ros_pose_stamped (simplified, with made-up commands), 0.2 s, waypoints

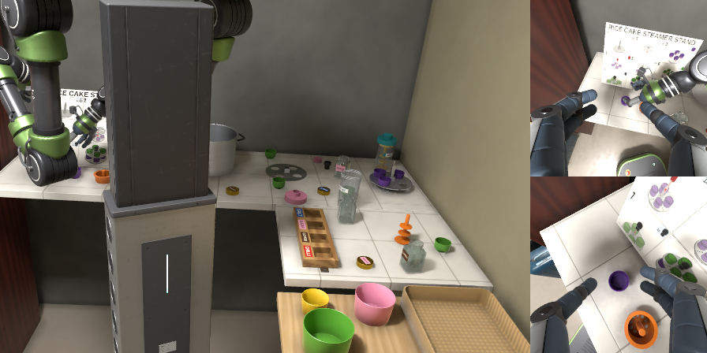R 605 124 1027, 44 33 -83, 62 -79 2, 59, tips 0 -39 145, 12 38 147, -12 38 147. L 487 221 1246, 73 -21 -65, -27 -96 0, 60, tips 0 39 145, 12 -38 147, -12 -38 146. Base. Camera -1167 272 1708, 81 -42 -41, -43 -90 8
right_pose: {position: {x: 0.6045, y: 0.1244, z: 1.0265}, orientation: {x: -0.904, y: -0.316, z: -0.275, w: 0.086}}
right_gripper: {position: 0.0594}
right_thumb: {thumb_x: 0.0000, thumb_y: -0.0389, thumb_z: 0.1452}
right_index: {index_x: 0.0115, index_y: 0.0378, index_z: 0.1466}
right_middle: {middle_x: -0.0115, middle_y: 0.0376, middle_z: 0.1466}
left_pose: {position: {x: 0.4866, y: 0.2213, z: 1.2463}, orientation: {x: 0.898, y: -0.126, z: 0.417, w: 0.058}}
left_gripper: {position: 0.0596}
left_thumb: {thumb_x: 0.0000, thumb_y: 0.0390, thumb_z: 0.1450}
left_index: {index_x: 0.0115, index_y: -0.0377, index_z: 0.1465}
left_middle: {middle_x: -0.0115, middle_y: -0.0377, middle_z: 0.1464}
base: {forward: 0.0000, left: 0.0000, turn_left: 0.000}

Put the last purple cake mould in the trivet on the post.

right_pose: {position: {x: 0.6082, y: 0.1316, z: 1.0010}, orientation: {x: -0.905, y: -0.316, z: -0.272, w: 0.086}}
right_gripper: {position: 0.0595}
right_thumb: {thumb_x: 0.0000, thumb_y: -0.0391, thumb_z: 0.1452}
right_index: {index_x: 0.0115, index_y: 0.0382, index_z: 0.1467}
right_middle: {middle_x: -0.0115, middle_y: 0.0379, middle_z: 0.1466}
left_pose: {position: {x: 0.4861, y: 0.2209, z: 1.2466}, orientation: {x: 0.898, y: -0.125, z: 0.418, w: 0.056}}
left_gripper: {position: 0.0601}
left_thumb: {thumb_x: 0.0000, thumb_y: 0.0393, thumb_z: 0.1451}
left_index: {index_x: 0.0115, index_y: -0.0380, index_z: 0.1466}
left_middle: {middle_x: -0.0115, middle_y: -0.0380, middle_z: 0.1464}
base: {forward: -0.0002, left: 0.0000, turn_left: 0.001}
